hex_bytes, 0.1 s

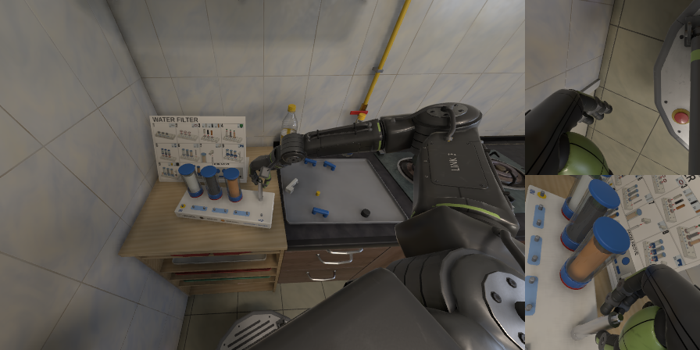R -6 478 437, 1 100 0, -78 1 63, 17, tips 15 30 125, 24 62 126, 6 62 125, -10 41 66, -21 39 59. L -236 948 -185, 54 61 -59, 69 -71 -10, 96, tips 15 12 123, 21 -106 124, 4 -106 125, -13 -107 122, -28 -104 102. Base. Head -25 45. Camera 1443, 0 71 71, 100 0 0

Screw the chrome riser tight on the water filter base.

8067FF80180C7F880EEA98018168008008008008007E9800800800800800800800800800800800800800000800800800800800800800800800800800800800800800800800800800800
